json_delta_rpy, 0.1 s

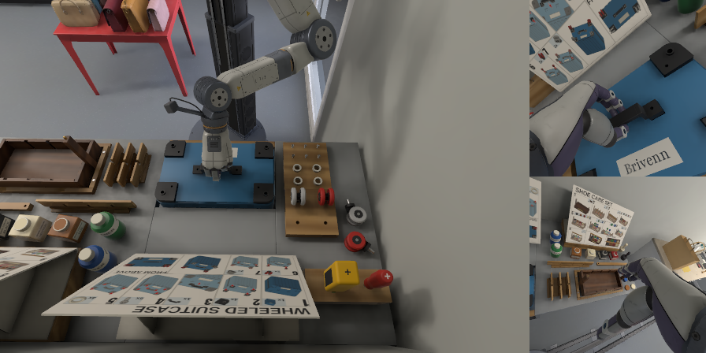R 446 68 465, 0 0 -100, 100 0 0, 96, tips 15 -12 123, 21 106 124, 4 106 125, -13 107 122, -28 104 102. L 393 408 62, -11 -11 -99, -76 -63 16, 18, tips 16 -30 124, 24 -62 125, 7 -63 125, -10 -43 56, -22 -42 50. Base. Camera 618 762 723, -38 -30 -87, -63 78 1

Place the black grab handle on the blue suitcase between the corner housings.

{"left": {"position": {"x": -1.2, "y": -1.1, "z": -0.2}, "rotation": {"roll": 1.4, "pitch": -1.5, "yaw": 0.0}, "grip": 0.03}}
